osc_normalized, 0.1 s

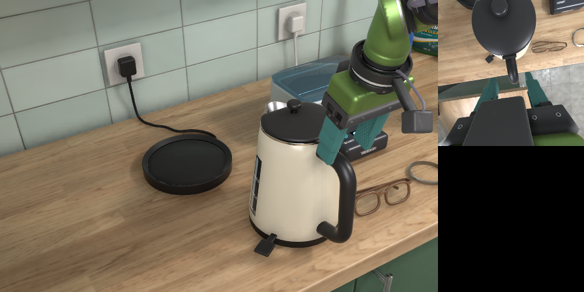R 202 -298 220, 20 -20 -96, -70 -71 0, 55. Camera 191 297 615, 25 -79 -56, -96 -28 -4

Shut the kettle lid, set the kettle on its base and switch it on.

[0.006, -0.013, -0.043, 0.000, 0.000, 0.000, -0.17]
